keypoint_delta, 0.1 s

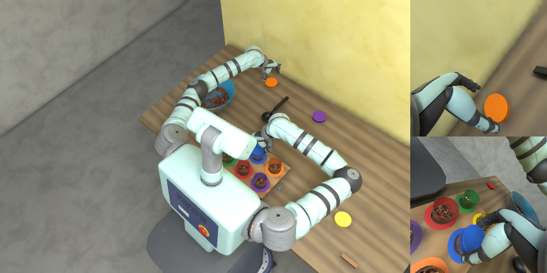R 53 1207 702, 6 99 -16, -83 13 55, 54, tips 12 5 105, 17 71 105, 4 72 105. L 154 1235 1120, 0 100 0, -83 0 -56, 72, tips 12 4 104, 17 -79 107, 4 -83 105. Base. Camera 1292, -11 83 54, 99 13 0

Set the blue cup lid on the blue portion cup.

R504504489480510529505497514t501508500i500496500m500496499 L500500500496500498504501503i501496498 B500500500
